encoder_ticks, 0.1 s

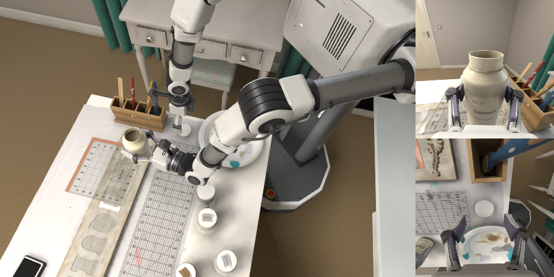R joints 113 -19 104 45 -10 18, 499 -143 77, 1 0 -100, -72 -70 -1, 76. L joints 91 -19 71 142 -74 13, 687 -93 181, 57 -82 0, -82 -57 0, 66. Torso joints 737. Camera 717 348 961, -26 -38 -89, -86 52 3
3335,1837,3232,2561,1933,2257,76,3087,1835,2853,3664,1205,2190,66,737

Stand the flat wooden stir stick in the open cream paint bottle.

3420,1875,3295,2586,1911,2188,76,3089,1835,2856,3665,1206,2190,56,738
